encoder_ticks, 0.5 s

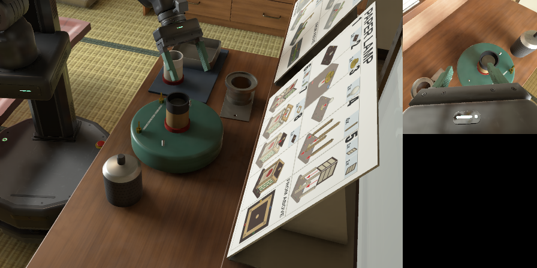R joints -76 36 91 -60 33 -91, 341 567 185, 57 38 -73, 55 -84 0, 82. Torso joints 364. Camera 1293 582 849, -74 2 -68, -2 100 5
1182,2460,3083,1370,2422,1016,82,364

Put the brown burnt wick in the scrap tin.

1244,2441,3122,1351,2393,1017,82,364
